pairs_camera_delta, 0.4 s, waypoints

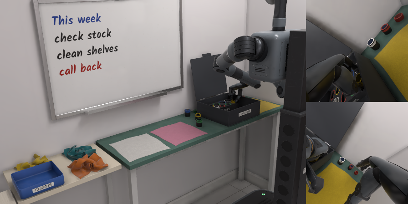R 743 -165 2184, 5 95 30, -58 -22 78, 96, tips 17 -13 122, 29 106 123, 6 107 125, -18 107 121. L 565 -16 2150, -22 96 18, 62 28 -73, 14, tips 17 -25 123, 25 -65 125, 6 -45 64, -14 -42 57. Base. Camera 740, -5 -95 -30

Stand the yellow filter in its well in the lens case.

R: position x=+0 y=+0 z=+0 | L: position x=+0 y=+0 z=+0 rotation rx=-0.3 ry=+0.1 rz=+0.0 grip=-2 thumb thumb_x=+0 thumb_y=+1 thumb_z=+0 index index_x=+0 index_y=-1 index_z=+0 middle middle_x=+0 middle_y=+0 middle_z=+0 ring ring_x=+0 ring_y=+1 ring_z=+1 | base forward=+0 left=+0 turn_left=+0.0
